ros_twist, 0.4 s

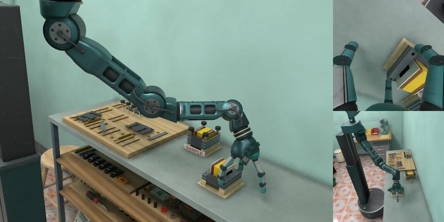R 504 -401 62, 0 0 -100, -13 99 0, 136, tips 0 -84 153, 64 37 152, -62 36 152. Base. Camera -315 -943 665, 61 71 -36, 77 -64 5

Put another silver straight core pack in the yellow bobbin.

twist: {linear: {x: 0.000, y: 0.000, z: 0.000}, angular: {x: 0.00, y: 0.00, z: 0.00}}
gripper: {position: 0.137}
thumb: {thumb_x: 0.000, thumb_y: 0.000, thumb_z: 0.000}
index: {index_x: 0.014, index_y: 0.008, index_z: 0.006}
middle: {middle_x: -0.016, middle_y: 0.009, middle_z: 0.004}
cmd_vel: {linear: {x: 0.000, y: 0.000}, angular: {z: 0.000}}
